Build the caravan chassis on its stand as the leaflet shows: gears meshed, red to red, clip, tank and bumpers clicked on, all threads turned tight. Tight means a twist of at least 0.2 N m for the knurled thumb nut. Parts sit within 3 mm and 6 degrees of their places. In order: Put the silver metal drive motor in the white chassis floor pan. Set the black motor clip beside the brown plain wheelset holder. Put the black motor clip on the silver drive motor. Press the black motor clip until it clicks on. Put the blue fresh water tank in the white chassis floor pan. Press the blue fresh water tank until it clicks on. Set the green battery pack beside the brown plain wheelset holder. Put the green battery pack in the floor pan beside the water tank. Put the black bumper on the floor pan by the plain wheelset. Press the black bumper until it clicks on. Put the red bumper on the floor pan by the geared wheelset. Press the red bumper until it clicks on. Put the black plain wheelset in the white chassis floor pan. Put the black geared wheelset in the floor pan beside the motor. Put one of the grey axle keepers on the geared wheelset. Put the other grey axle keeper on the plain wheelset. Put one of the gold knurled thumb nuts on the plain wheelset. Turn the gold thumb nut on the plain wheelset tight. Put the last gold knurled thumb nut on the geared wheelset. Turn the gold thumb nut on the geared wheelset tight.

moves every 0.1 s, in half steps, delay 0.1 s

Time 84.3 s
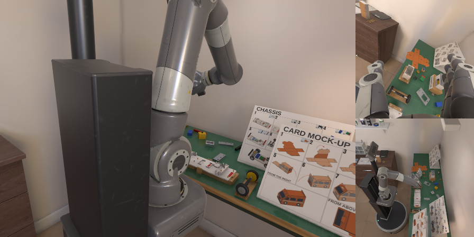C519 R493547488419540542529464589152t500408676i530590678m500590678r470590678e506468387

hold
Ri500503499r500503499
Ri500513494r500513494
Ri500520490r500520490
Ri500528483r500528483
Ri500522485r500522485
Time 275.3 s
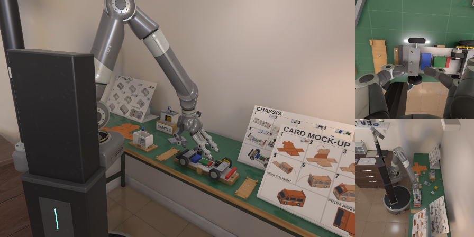C519 R522613479513599512581497441041t500466658i530625657m500531661r470624657e448471459

R484488515499496498500t500505498i500498501m500493497r500499501
R468480534499492498500t500504500i500500499m500497500r500500499
R443482559499486496500t500505498i500498502m500493497r500499501
R422492580500482496500t500501501i500502499m500501501r500500499
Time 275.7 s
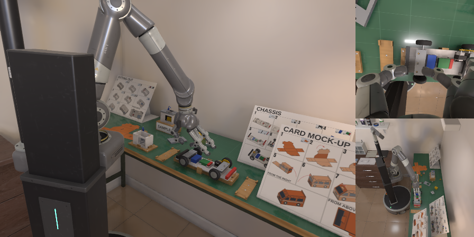C519 R515609487514598512584495446031t500471657i530624657m500526659r470622659e441469457

R413498590500480496500t500502499i500498502m500495498r500501499
R411500591499478498500t500499501i500500499m500503502r500503497
R411502591500478500500i500501499r500503497
R411500591503480501500i500503497r500505496
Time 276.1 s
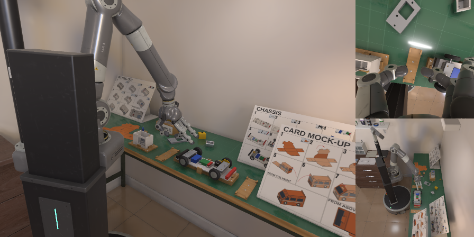C519 R495609507514598514592492461030t500472658i530620661m500525660r470621661e434468456

R411500591499478503500i500503497
R412502592496478506500i500505496m500501500
R412506594490478508500i500503497r500501499
R412508594487478510500
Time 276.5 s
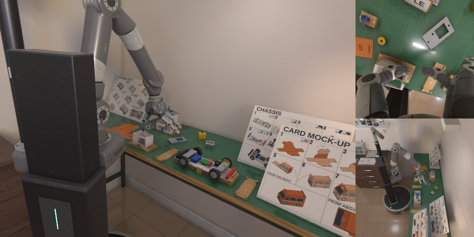C519 R476610528509599512597494476033t500471658i530621660m500527660r470625657e432469464

R415514591484480513500i500505496
R423522584482482514500i500505496
R449532556488488509500
R477538524495494504500
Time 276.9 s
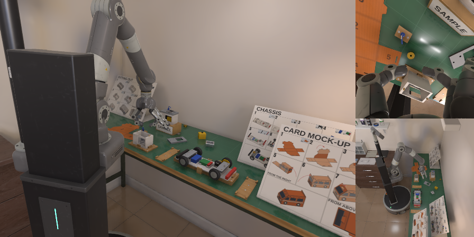C519 R460615545501600500599499490033t500471658i530624658m500527660r470625657e432475481

R493524505
R500508500
hold
hold
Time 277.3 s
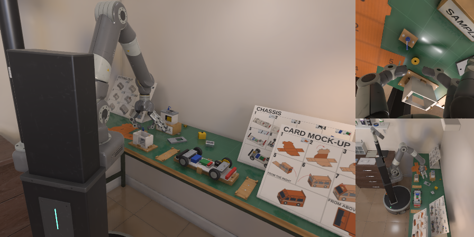C519 R459618546500600499600500491033t500471658i530625657m500527660r470625657e433476484

hold
R502506499500506500500
R502514499500512500500
R503526501500516500500
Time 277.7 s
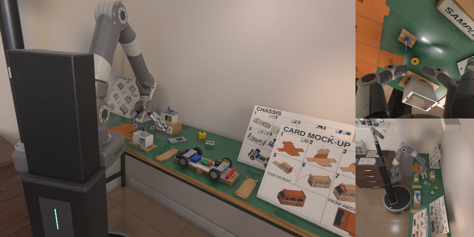C519 R459620546500600499599500486033t500471658i530625657m500527660r470625657e433477485

R504534500500516500500
R504536499500510500500
R501532497
R500524500502502499500
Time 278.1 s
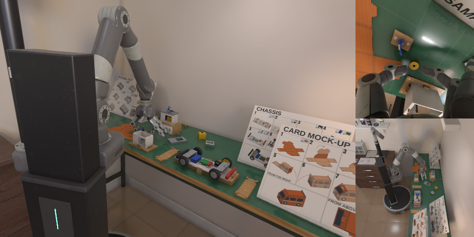C519 R459627545500600499598500478033t500471658i530625657m500527660r470625657e435480491

R500516500
hold
hold
R500500500
hold
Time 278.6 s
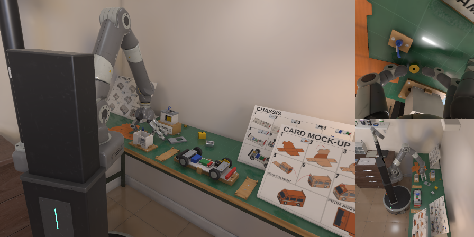C519 R459629545500600500597500478033t500471658i530625657m500527660r470625657e435481492

Rt500504500m500495500
Rm500496500
Rt500504498i500498502m500493497r500497502
Rt500502500i500499500m500497500r500500499
Rt500503500m500495500r500501499
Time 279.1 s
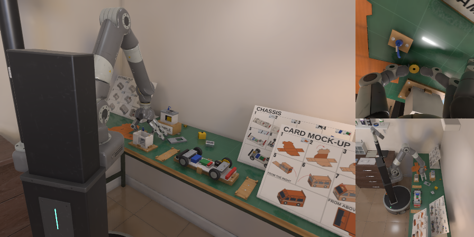C519 R459629545500600500597500478023t500475657i530624658m500521659r470622658e435481492

Ri500501499
Rt500504500m500496500
Rt500504500
Rt500504500i500503497
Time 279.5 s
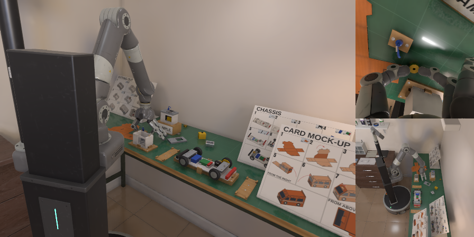C519 R459629545500600500597500478018t500477658i530623659m500518660r470625657e435481492

R500500500t500504497i500501499m500491496r500497503
Rt500509494i500497503m500482490r500493506
Rt500512492i500494505m500478486r500493506
Rt500512493i500491507m500480488r500492506
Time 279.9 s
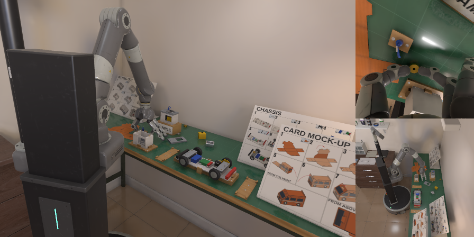C519 R459629545500600500597500478017t500477658i530619662m500518660r470619661e435481492

Ri500491506m500480489r500492506
Rt500512494i500493505m500482491r500492506
R500494500t500511494i500492505m500483491r500492505
R500486500t500510495i500492505m500484492r500492505
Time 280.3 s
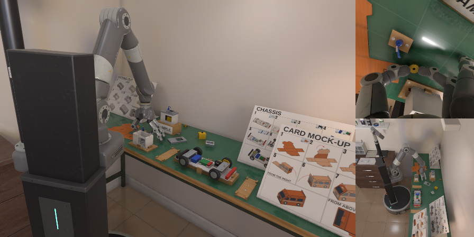C519 R459629545500600500597500478017t500477659i530609669m500517660r470610668e435480492

R500476500t500509495m500486493r500492505
R500468500i500495503m500487493r500492505
R500462500t500508496i500496502m500488494r500492504
R501462502r500495502
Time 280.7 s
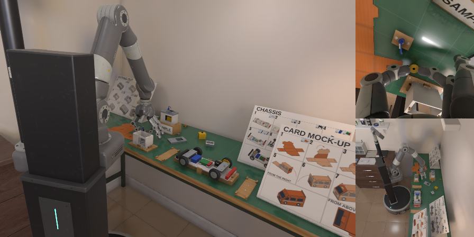C519 R459622545500600500597500478017t500477659i530602674m500517660r470600674e433478487

R500478500t500507496i500497501m500489494r500497501e505492485
R500494500i500497501m500489495r500496501e509498495
Ri500497501m500490495e503502501
Ri500496501
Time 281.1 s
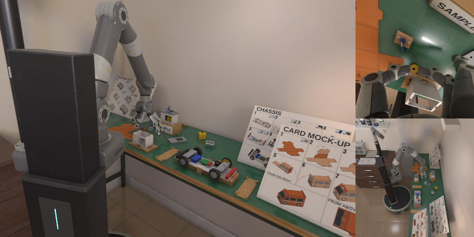C519 R459619546500600500597500478017t500477659i530597675m500517660r470595676e434477485

hold
R502496499500498500500
R508476493502492499500
R518454480506482498500
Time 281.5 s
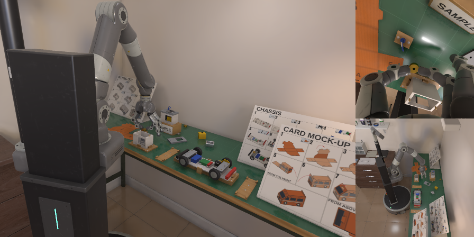C519 R460617545500600500598500480017t500477659i530594676m500517660r470594676e434476483

R540448454512460491500
R560456434516442485500
R565464430514436482500
R562472433510438481500
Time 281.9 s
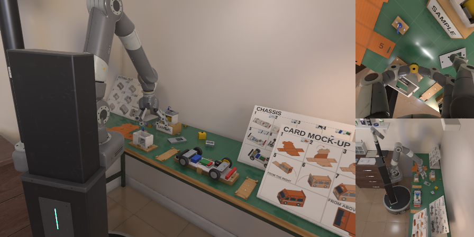C519 R472607533508599513598490519017t500477659i530594676m500517660r470594676e432469463

R559480436504442483500
R560486438498444484500
R560488438495444483500
R560494438490444487500
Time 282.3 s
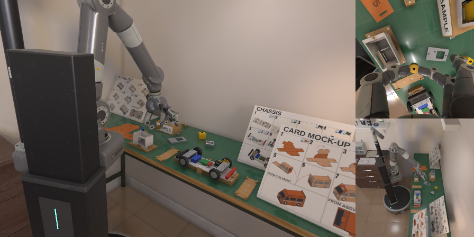C519 R485603519513597519578478559017t500477659i530594676m500517660r470594676e429467452

R561496437487442488500
R563500441486442491500
R559500443484446493500
R557500443483446494500
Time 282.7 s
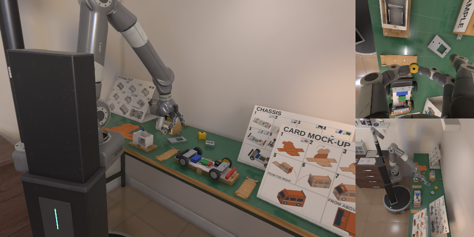C519 R498603505513598515543481588017t500477659i530594676m500517660r470594676e432467452

R557500443482446498500
R556500446484446502500
R558500445484446504500
R561504442484444508500
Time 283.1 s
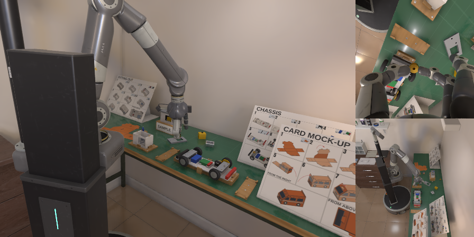C519 R511603492507599507503492600017t500477659i530594676m500517660r470594676e439469455

R560510440485444510500
R545522457488458507500
R525534475493476503500
R508526493498490501500
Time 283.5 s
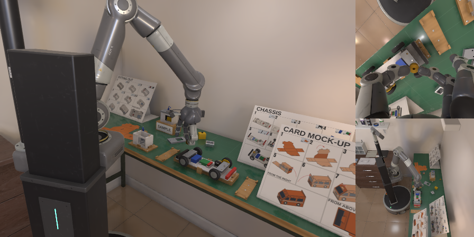C519 R520608482500600500471500596017t500477659i530594676m500517660r470594676e450472461

R504510499
hold
hold
R498500501
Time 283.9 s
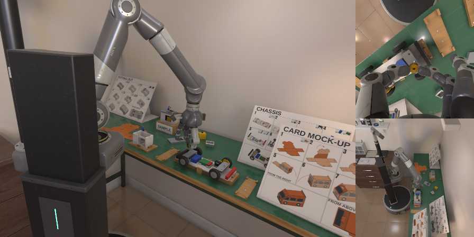C519 R521609482500600500470500595017t500477659i530594676m500517660r470594676e452473461

hold
hold
R499510503
R499520503
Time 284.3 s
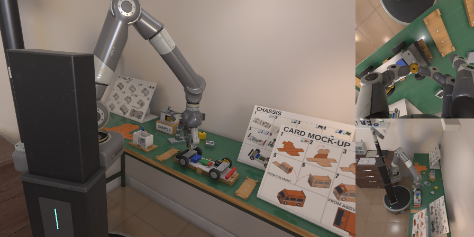C519 R521610482500600500470500595017t500477659i530594676m500517660r470594676e452473462

R500522500
R500516500
R498512501
R500510500
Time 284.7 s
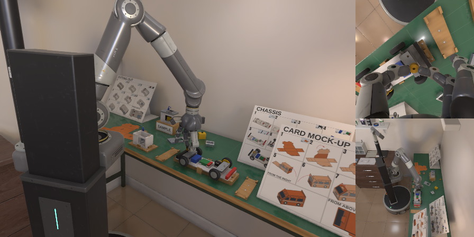C519 R521614482500600500470500595017t500477659i530594676m500517660r470594676e454474463

R500506500
R500502500
hold
hold
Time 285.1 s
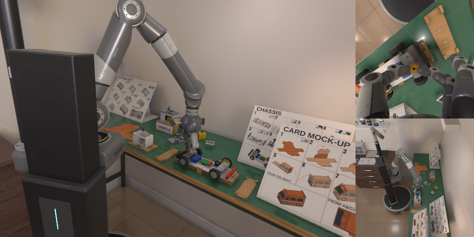C519 R521615482500600500470500595017t500477658i530594676m500517660r470594676e455475463

R500504500
R500506500500506500500
R500504500500544500500
R500502500500582500500
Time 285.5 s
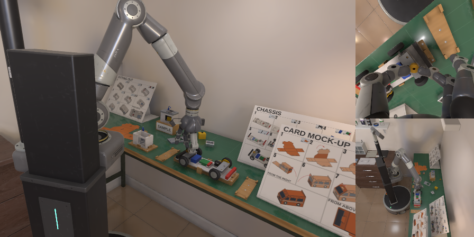C519 R521616482500600500484500599016t500478658i530594676m500517660r470594676e455475464

R500502500498600501500
R500502500498604501500m500489495
R500502500500602500500
R499502498499600498500
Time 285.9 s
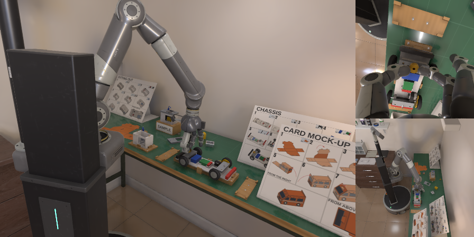C519 R521616482499600500559500581016t500478658i530594676m500517660r470594676e454476469

R499502498499602498500
R499502498500602500500
R499502498500602500500
R499502498500602500500
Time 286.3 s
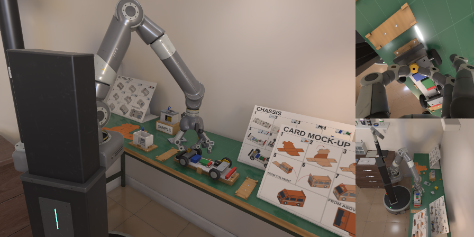C519 R521616482500600500599500515016t500478658i530594676m500517660r470594676e452477474

R499502498500602500500
R497502499498600501500
R497502499498600501500
R497502499500602500500
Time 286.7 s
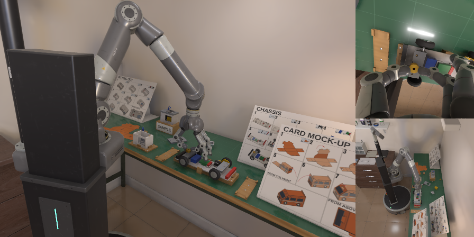C519 R521616482500600500580500441016t500478658i530594676m500517660r470594676e450479481

R497502499500602500500
R496502500498602501500e482522552
R496500501498600501500m500490495
R496502501500600500500
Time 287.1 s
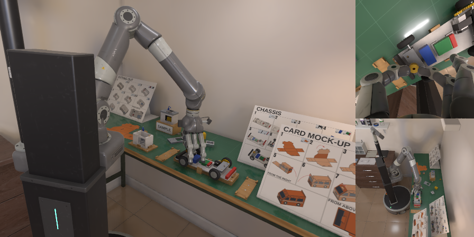C519 R521616482500600500514500401016t500478658i530594676m500517660r470594676e446483492

R496502501500602500500
R496502501498602501500t500506497
R496502501498602501500
R496502501500602500500
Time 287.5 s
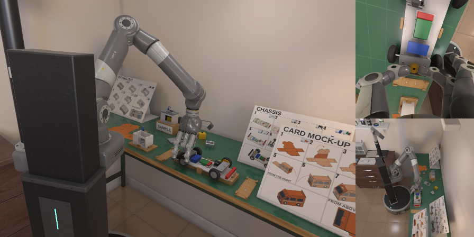C519 R521616481500600500439499421016t500478658i530594676m500517660r470594676e442491504

R497502503500600500500
R499500503500600500500
R499502503498602501500
R499502503498602501500
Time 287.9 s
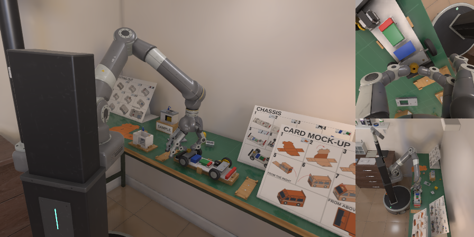C519 R520616482500600500401500488016t500478658i530594676m500517660r470594676e439504518

R499500503500600500500m500491496
R500500500500594500500
R500500500500558500500
hold
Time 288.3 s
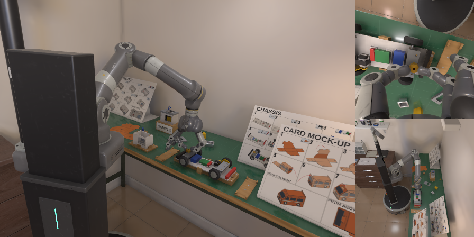C519 R520616482500600500413500550016t500478659i530594676m500517661r470594676e437517527

Rt500505497m500492496
hold
R500500500498500501500t500504498m500494497
Rt500501499m500498499
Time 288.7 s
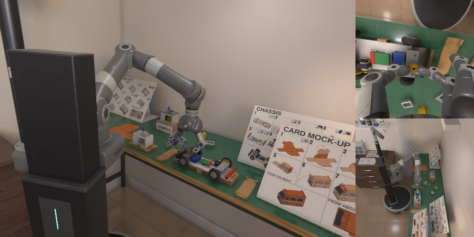C519 R520616482500600500414500551016t500478659i530594676m500517661r470594676e438517527

R500498500500492500500t500499500m500501500
R499498498500454500500t500498500m500502500
R499498498500416500500t500496500m500504500e506436459
R499500498500400500500t500495500m500505500
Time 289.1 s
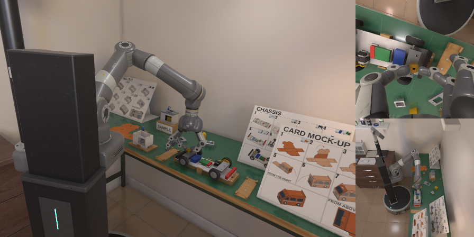C519 R520616482500600499402500519019t500476658i530594676m500519661r470594676e438510522

R501500497500396500500t500497500i500513493m500506500r500514493
R500498500500396500500i500520489r500517491
R500498500502398499500i500518490r500521488
R501500497500398500500i500517489r500514490
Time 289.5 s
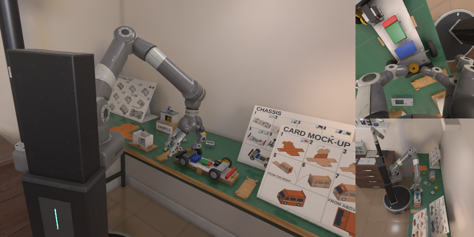C519 R520616482500600500419500442028t500473658i530612667m500524661r470611668e441495510

R502500499500398500500i500511492m500500499r500512491
R501498502500396500500i500508493r500509493
R500498500500398500500t500501500
R502500499500398500500i500505496
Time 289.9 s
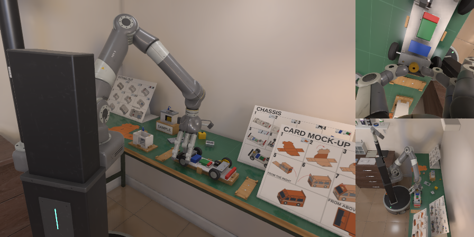C519 R521616482500600500486500401028t500473658i530620661m500524660r470624657e444486497

R502500499501398502500i500503497
R500498500501398502500
R501498502500398500500i500505496
R501500502500398500500i500505496
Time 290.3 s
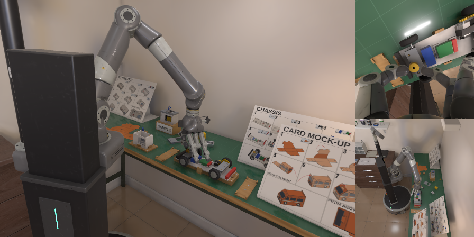C519 R521616482500600499561500421027t500474658i530619662m500524660r470625657e448480485

R501500502500396500500
R500500500501396502500i500503497
R498498501501398502500
R500500500502398499500
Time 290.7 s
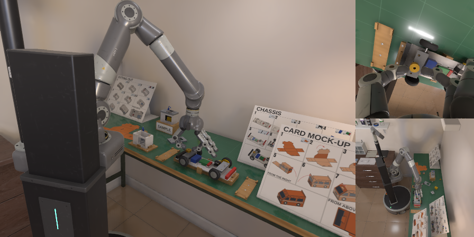C519 R521616482500600499600500490027t500474658i530624657m500524660r470625657e451477477

R500500500500398500500
R498500501501398502500
R499500503501398502500
R500500500500398500500
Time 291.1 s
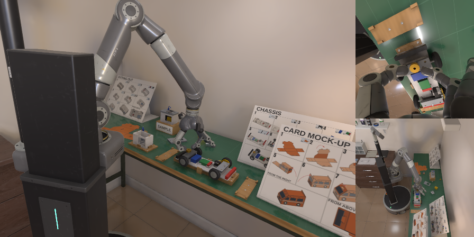C519 R521616482500600500576500565027t500474658i530625657m500524660r470625657e453476470

R500498500500398500500
R498500501500398500500
R498500501500406500500
R499500498501442502500
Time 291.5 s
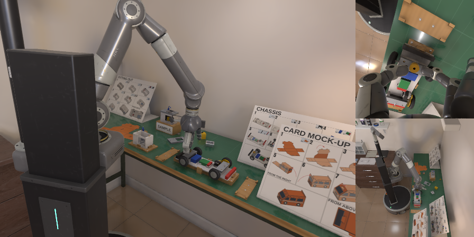C519 R521616482500600499509500600027t500474658i530625657m500524660r470625657e455475465

hold
R500500500500498500500
hold
Rt500504499m500496500
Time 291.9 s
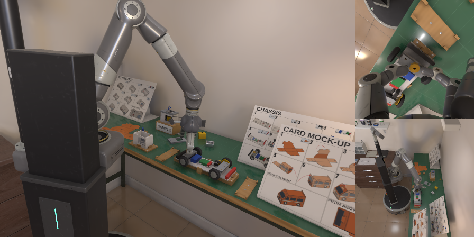C519 R521616482500600500500500600027t500474658i530625657m500524660r470625657e455475465

Rt500505499m500490500
Rm500495500
Rt500503500m500495500
Rt500500499i500499501m500496498
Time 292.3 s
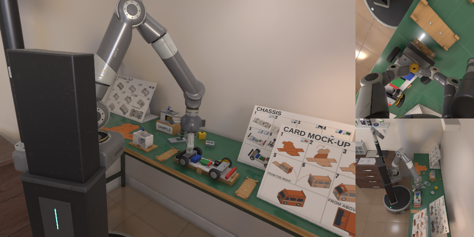C519 R521615482500600500500500600018t500477658i530625657m500519660r470625657e455475465

Rt500506496i500494505m500486493r500497503
Rt500512493i500493506m500478487r500493506
Rt500514492i500492506m500476485r500491507
R500500500500508500500t500516491i500492506m500474484r500492506
R500500500500546500500i500492506r500492506
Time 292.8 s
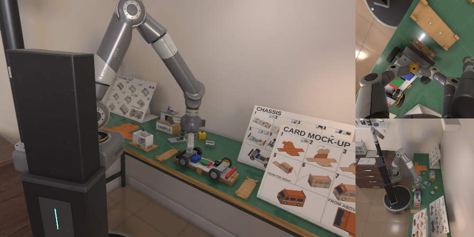C519 R521615482500600500503500600018t500477658i530616664m500518660r470616664e455475465

R502500499500584500500i500492505r500492505
R502500499500600500500i500492505r500492505
R502500499500604500500t500498504i500514489m500511508r500513490
R500500500500604500500t500498504r500515488
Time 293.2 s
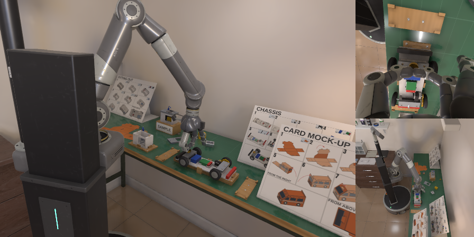C519 R521616482499600500568501573000t500485654i530611668m500504654r470611668e454475469

R500500500499574498500t500498504r500514489
R500500500500530500500i500505496
hold
hold
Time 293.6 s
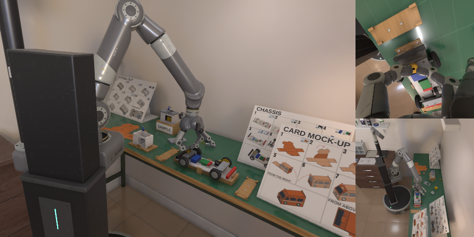C519 R521615482499600500589501546007t500483657i530625656m500514660r470625657e453476471

R500502500500500500500t500492501m500509500
R501504502500494500500t500487502m500514500
R501504502500456500500t500486502m500514500
R497504499500418500500t500488502m500507501
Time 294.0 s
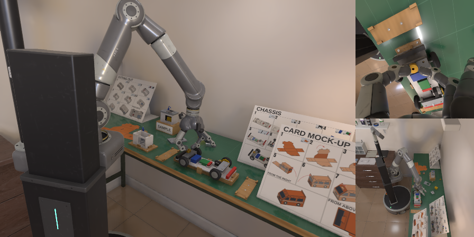C519 R521616483499600500581501559026t500476657i530625657m500525660r470625657e454476470

R497504497500402500500m500500501
R499504498502396499500t500496501m500497500
R500500500502398499500t500503500
R499498498500400500500t500505499
